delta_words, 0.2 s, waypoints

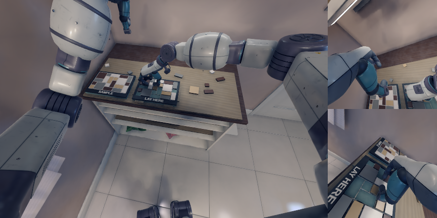R -83 575 560, 0 100 0, -98 0 17, 14, tips 24 33 133, 26 80 136, 9 55 81. L -161 279 620, 0 100 0, 16 0 -99, 33, tips 23 -22 138, 24 -95 140, 9 -54 93. Base. Camera 615, 0 84 55, 100 0 0

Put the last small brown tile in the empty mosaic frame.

R up 5 open 2t500499500i499503500m500499509 L right 0 open 1t500500500i500500500m500500500
